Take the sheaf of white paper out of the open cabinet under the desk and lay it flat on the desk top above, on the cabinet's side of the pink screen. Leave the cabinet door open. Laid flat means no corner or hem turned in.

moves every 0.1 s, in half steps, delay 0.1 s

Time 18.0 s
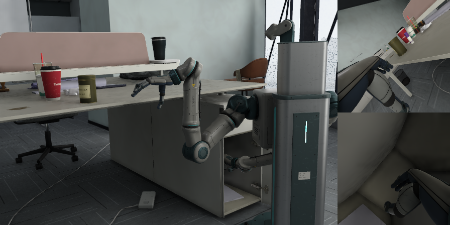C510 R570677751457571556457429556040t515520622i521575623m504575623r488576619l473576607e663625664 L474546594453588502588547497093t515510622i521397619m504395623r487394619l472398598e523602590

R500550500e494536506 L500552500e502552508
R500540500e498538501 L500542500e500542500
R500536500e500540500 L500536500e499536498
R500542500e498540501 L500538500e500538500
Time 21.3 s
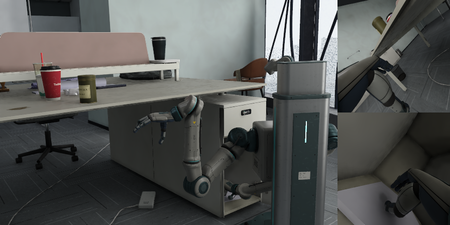C510 R569715751457571556457429556038t515522622i521575623m504575623r488576619l473576607e661658666 L474581594453588502588547497093t515510622i521397619m504395623r487394619l472398598e523636590

hold
Rt499495500
R502502496
R511508484
R521512469
R532510452t500494501
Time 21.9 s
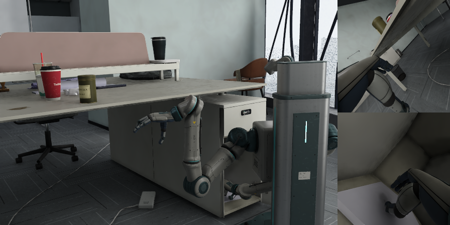C510 R571716749457571556457429556037t514522621i521575623m504575623r488576619l473576607e665660664 L474581594453588502588547497093t515510622i521397619m504395623r487394619l472398598e523636590

R541508440
R545506435t500491502e563534438
R544506438t500490502e557526439
R542506439t500489502e554520446
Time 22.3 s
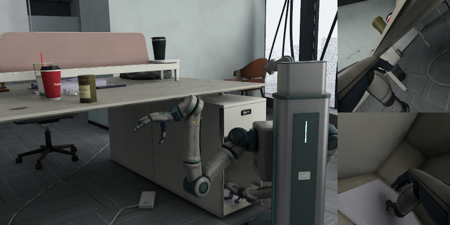C510 R579716736457571556457429556036t515524621i521575623m504575623r488576619l473576607e678667651 L474581594453588502588547497093t515510622i521397619m504395623r487394619l472398598e523636590

R542506439t500488502e551514450
R541506440t500487502
R534500451
R518478472t500486501
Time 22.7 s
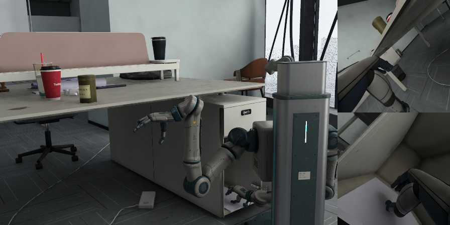C510 R586716725457571556457429556036t515523622i521575623m504575623r488576619l473576607e686669643 L474581594453588502588547497093t515510622i521397619m504395623r487394619l472398598e523636590

R517460482
R545464466t500495500e548496452
R575484447t500506500e575486447
R586506438t500509499e587476458
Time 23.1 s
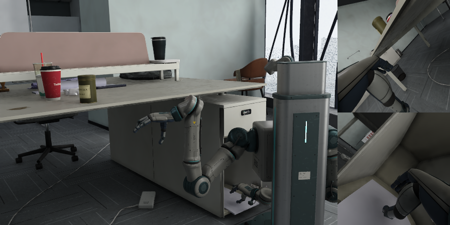C510 R595710717457571556457430556049t515511623i521575623m504575623r488576619l473576607e699668632 L474581594453588502588547497093t515510622i521397619m504395623r487394619l472398598e523636590

R575516442
R541512468
R515504491501502502500
Rt500501500
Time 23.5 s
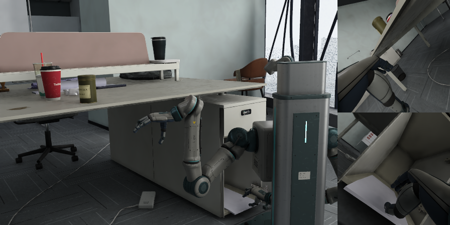C510 R607712707457571556457429556041t515519622i521575623m504575623r488576619l473576607e709664629 L474581594453588502588547497093t515510622i521397619m504395623r487394619l472398598e523636590

R500500500500500500500
R499504498
R501514497
R499526494
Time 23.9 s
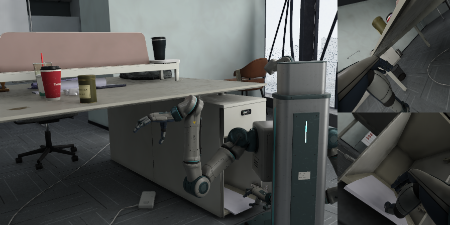C510 R607712707457571556457429556040t515520622i521575623m504575623r488576619l473576607e709664629 L474581594453588502588547497093t515510622i521397619m504395623r487394619l472398598e523636590

R498542489
R498550489
R496546498e481508511
R488534507
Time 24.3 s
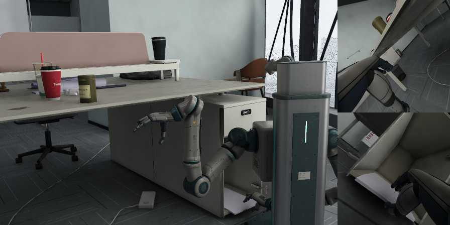C510 R607721705457570557457429556040t515520622i521575623m504575623r488576619l473576607e706666632 L474581594453588502588547497093t515510622i521397619m504395623r487394619l472398598e523636590

R476518526
R472504538t500505500i500492500m500495500r500495500l500490501
R476500533
R484500524t500505500i500491500m500495500r500495500
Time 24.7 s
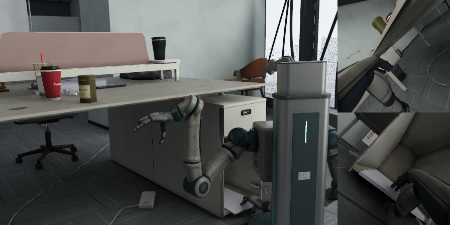C510 R602724711457570557458429556035t515522622i521571623m504573623r488573619l472571608e700667637 L474581594453588502588547497093t515510622i521397619m504395623r487394619l472398598e523636590

R493500511t500504500i500491499m500495500r500495500l500499500
R498498501t500504500i500491499m500495500r500495500l500495500
R502498496t500504500i500496499m500495500r500495500l500491500
R504498495t500505500m500495500r500495500
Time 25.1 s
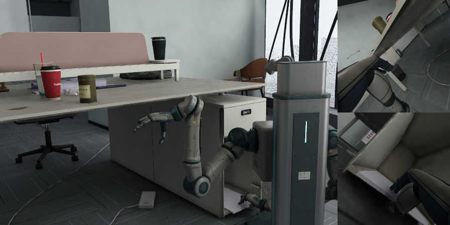C510 R600723713457570557458429556024t515527622i521566623m504566623r488567619l472564608e700668637 L474581594453588502588547497093t515510622i521397619m504395623r487394619l472398598e523636590

R503496498t500505500m500495500r500495500l500492499
R502494499t500505500m500494500r500495500l500494499
R502494499t500505500m500493499r500495500l500495499
R502494499t500505500m500493499r500495500l500496499
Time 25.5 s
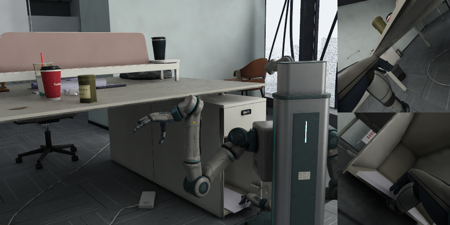C510 R601722713457571556457429556016t515532622i521564623m504562624r488561619l472554607e700667637 L474581594453588502588547497093t515510622i521397619m504395623r487394619l472398598e523636590

R501492497t500505500m500493499r500495500l500497499
R501492497t500506500r500495500
Rt500507499m500493499r500495500l500499500
Rt500508499m500492499r500495500
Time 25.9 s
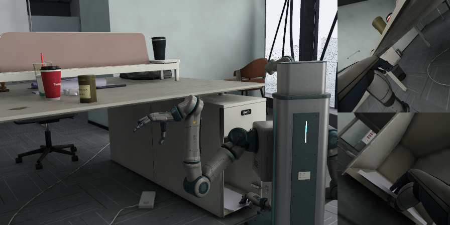C510 R601721712457571556457429556012t515534623i521564623m504558624r488555619l472550606e701667636 L474581594453588502588547497093t515510622i521397619m504395623r487394619l472398598e523636590

Rt500504499m500492499r500494500
Rt501514495i500493499m501494497r500499499l500504501
Rt503529487i499485496m501489494r500499499l500503501
Rt506540477i499479493m502486492
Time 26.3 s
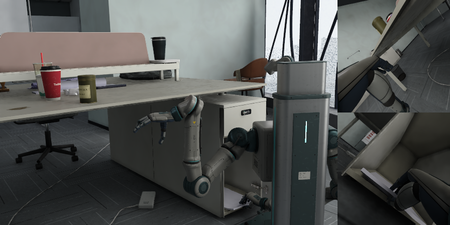C510 R601721712457570557457429556008t515536623i521560622m504557625r487553620l472552607e701667636 L474581594453588502588547497093t515510622i521397619m504395623r487394619l472398598e523636590

Rt506539477i499482493m501484492
Rr501498499
hold
hold
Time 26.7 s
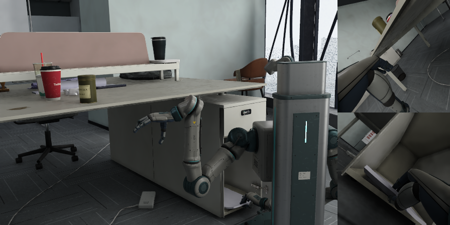C510 R601721712457570557457429556004t513539622i520559622m500557624r487554620l472553607e701667636 L474581594453588502588547497093t515510622i521397619m504395623r487394619l472398598e523636590

hold
R501498502 L500496500
R501492502e496492493 L500490500e500490500
R500484500e496482493 L500482500e499482503
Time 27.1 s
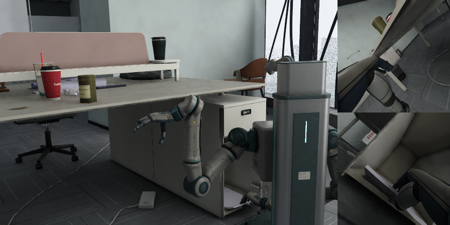C510 R601720713457571557457429556004t513539622i519559622m500557624r487554620l472553607e701667635 L474580594453588502588547497093t515510622i521397619m504395623r487394619l472398598e523635589

R499476498e498474497 L500476500e499476503
R500468500m505485493e499468498 L500470500e501470502
R500460500r500498500e499460498 L500460500e500462500
R500454500e501456497 L500454500e501454497
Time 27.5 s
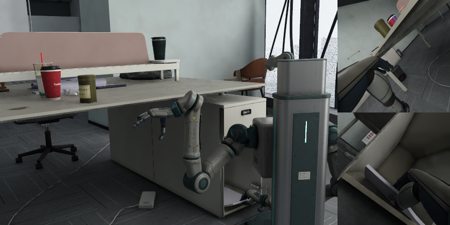C510 R601714713457571556457429556003t514540622i520559622m502557625r488553620l472553607e701660635 L474574594453588502588547497093t515510622i521397619m504395623r487394619l472398598e522628590

R500450500e502458496 L500450500e500450493
R500448500m501484492e504458495 L500450500e500450493
R500452500e502458496 L500454500e500454496
R500458500e502458499 L500458500e500460500
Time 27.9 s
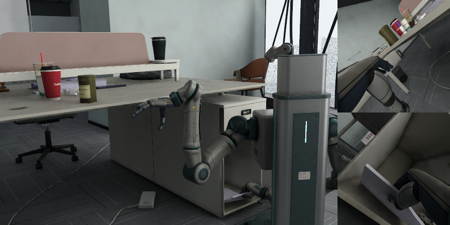C510 R601704712457571556457429556004t516540622i520560622m505558625r487552620l472553607e701651634 L474563594453588502588547497093t515510622i521397619m504395623r487394619l472398598e522617588

R500458500e500458500 L502460499e499460503
R500456500e500458500 L502460499e499460503
R500454500e502458499 L500458500e500458500
R500460500e501460502 L500460500e500460500
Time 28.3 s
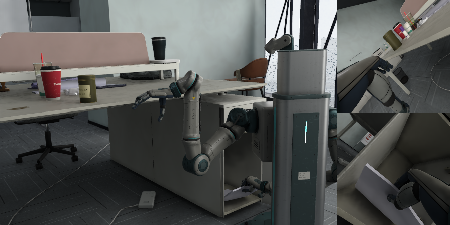C510 R601694713457571556457429556004t517540622i520560622m506558625r488552620l472553607e701641634 L474554594453588502588547497093t515510622i521397619m504395623r487394619l472398598e522608588

R500460500e501460502 L500462500e501462502
R500462500e500460500 L500464500e501464502
R500456500e502460499 L500458500e500458500
R499456498e502460499 L500458500e500458500
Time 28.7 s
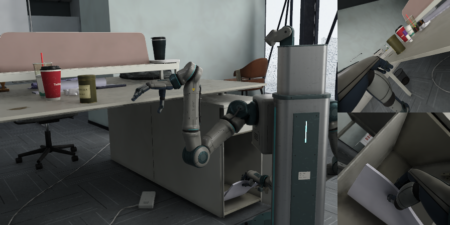C510 R601686713457571556457429556004t517540622i520560622m506558625r488552620l472553607e701633634 L474546594453588502588547497093t515510622i521397619m504395623r487394619l472398598e522599588

R500460500e500460500 L500460500e500462500
R500460500e500460500 L500462500e501462502
R500460500e500458500 L500462500e501462502
R500456500e502458499 L500458500e500458500
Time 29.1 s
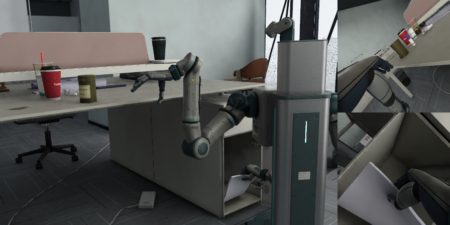C510 R601677713457571556457429556004t517540622i520560622m506558625r488552620l472553607e701624634 L474537594453588502588547497093t515510622i521397619m504395623r487394619l472398598e523591588

R500456500e502458499 L500458500e500458500
R502460499e501458502 L502462499e499462503
R502458499e503458501 L502460499e501460502
R500454500e502458499 L500456500e499456498
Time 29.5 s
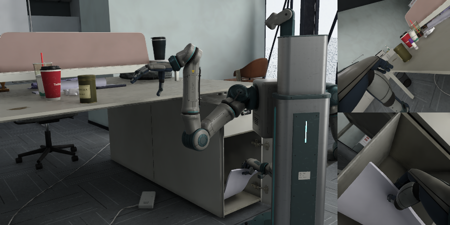C510 R601668712457571556457429556004t517540622i520560622m506558625r488552620l472553607e701615634 L474528594453588502588547497093t515510622i521397619m504395623r487394619l472398598e522581588

R500458500e500460500 L499460498e500460500
R500458500e500460500 L499460498e500460500
R500456500e500458500 L500458500e500458500
R500456500e500458500 L500458500e500458500
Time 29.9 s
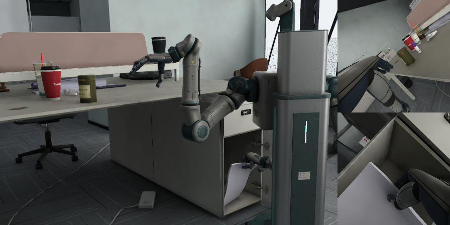C510 R601659713457571556457429556004t517540622i520560622m506558625r487552620l472553607e701606634 L474519594453588502588547497093t515510622i521397619m504395623r487394619l472398598e522572588

R499460498e500458500 L500462500e499462503
R499458498e500458500 L500460500e499460503
R500454500t504536478e502458499 L502458499e500458500
R500452500e502458499 L502456499e501456497
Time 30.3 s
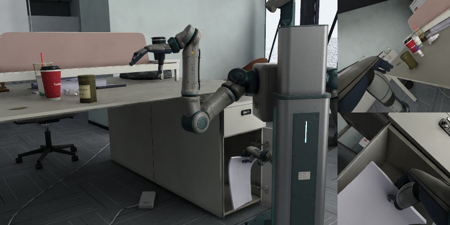C510 R601650712457571556457429556004t517540622i520560622m507557625r487552620l472553607e701597634 L474510594453588502588547497093t515510622i521397619m504395623r487394619l472398598e522563588

R502458499e502458499 L499460498e500460500
R500458500e501458502 L500460500e499460503
R500460500e501458502 L500462500e500462504
R500466500e498458504 L500466500e501468509
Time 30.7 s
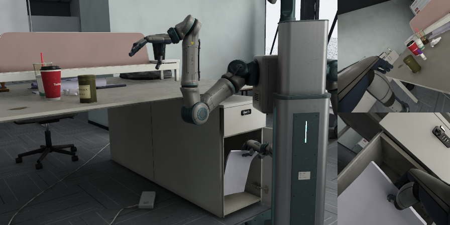C510 R601641713457571556457429556004t517540622i520560622m507558625r487552620l472553607e701588634 L474501594453588502588547497093t515510622i521397619m504395623r487394619l472398598e522554589

R502474499e498466504 L500476500e501476509
R500480500e499476503 L500482500e500482504
R500488500e501490502
hold
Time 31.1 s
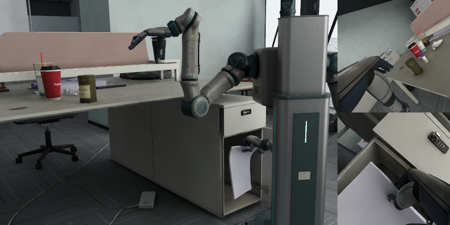C510 R601637713457571556457429556004t517540622i520560622m507558625r487553620l472553607e701582635 L474496594453588502588547497093t515510622i521397619m504395623r487394619l472398598e523551590

L500498500
hold
hold
hold
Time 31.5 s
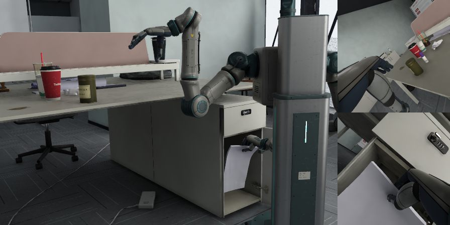C510 R601636713457571556457429556004t517540622i520560622m507558625r487552620l472553607e701582635 L474496594453588502588547497093t515510622i521397619m504395623r487394619l472398598e523551590

hold
hold
hold
hold
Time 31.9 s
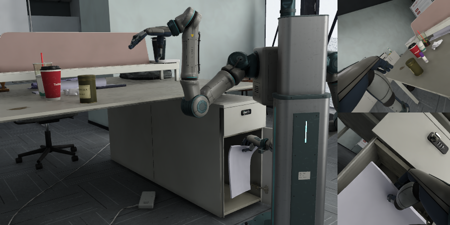C510 R601636713457571556457429556004t517540622i520560622m507558625r487553620l472553607e701582635 L474496594453588502588547497093t515510622i521397619m504395623r487394619l472398598e523551590

hold
hold
hold
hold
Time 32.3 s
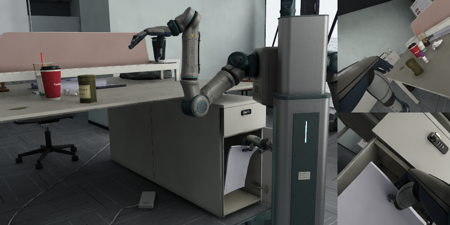C510 R601636713457571556457429556004t517540622i520560622m507558625r487552620l472553607e701582635 L474496594453588502588547497093t515510622i521397619m504395623r487394619l472398598e523551590

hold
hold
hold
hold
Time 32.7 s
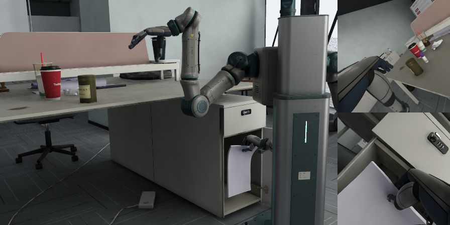C510 R601636713457571556457429556004t517540622i520560622m507558625r487553620l472553607e701582635 L474496594453588502588547497093t515510622i521397619m504395623r487394619l472398598e523551590

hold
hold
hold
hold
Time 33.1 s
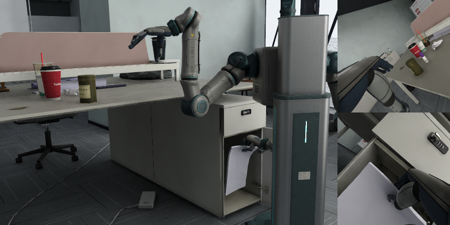C510 R601636713457571556457429556004t517540622i520560622m507558625r487552620l472553607e701582635 L474496594453588502588547497093t515510622i521397619m504395623r487394619l472398598e523551590

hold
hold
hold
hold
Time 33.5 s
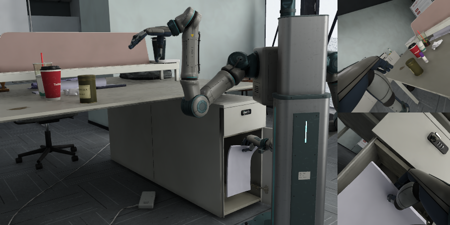C510 R601636713457571556457429556004t517540622i520560622m507558625r487553620l472553607e701582635 L474496594453588502588547497093t515510622i521397619m504395623r487394619l472398598e523551590

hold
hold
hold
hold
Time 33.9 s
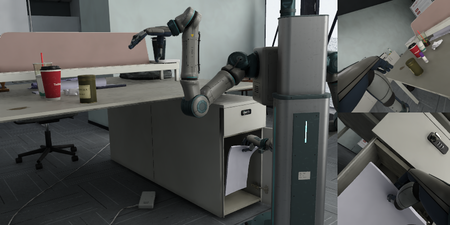C510 R601636713457571556457429556004t517540622i520560622m507558625r487552620l472553607e701582635 L474496594453588502588547497093t515510622i521397619m504395623r487394619l472398598e523551590

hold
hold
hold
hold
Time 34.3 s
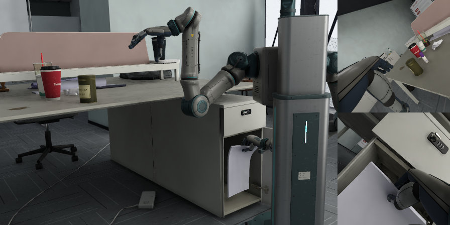C510 R601636713457571556457429556004t517540622i520560622m507558625r487552620l472553607e701582635 L474496594453588502588547497093t515510622i521397619m504395623r487394619l472398598e523551590

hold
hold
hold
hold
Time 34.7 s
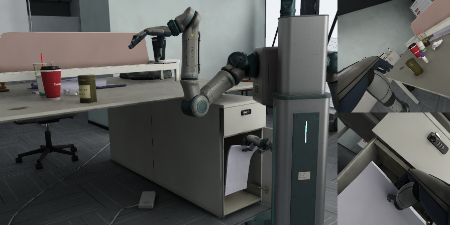C510 R601636713457571556457429556004t517540622i520560622m507558625r487552620l472553607e701582635 L474496594453588502588547497093t515510622i521397619m504395623r487394619l472398598e523551590

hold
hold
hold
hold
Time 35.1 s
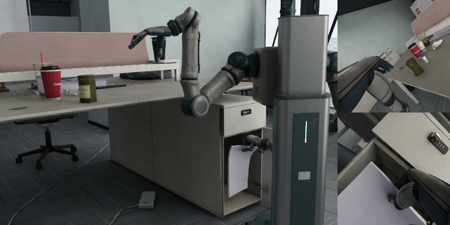C510 R601636713457571556457429556004t517540622i520560622m507558625r487552620l472553607e701582635 L474496594453588502588547497093t515510622i521397619m504395623r487394619l472398598e523551590

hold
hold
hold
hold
